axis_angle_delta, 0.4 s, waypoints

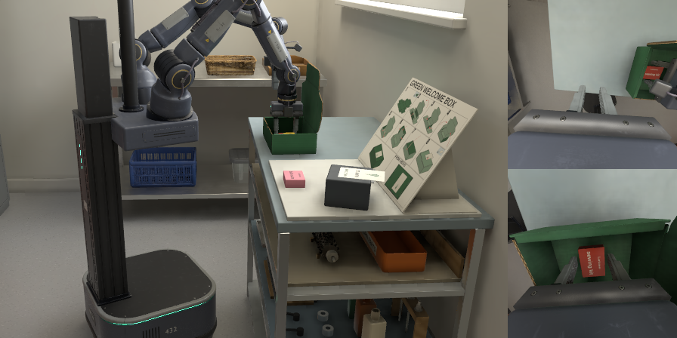R 446 -299 19, 0 0 -100, 91 -41 0, 57. L 515 -110 163, 0 0 -100, -41 -91 0, 26. Base. Camera -595 -1858 554, 48 81 -34, 87 -50 2

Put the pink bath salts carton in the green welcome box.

right position: -0.3 -0.3 6.4; rotation: -0.68 -0.05 -0.73 0.6
left position: 0.0 0.0 0.0
base: 0.0 0.0 0.0
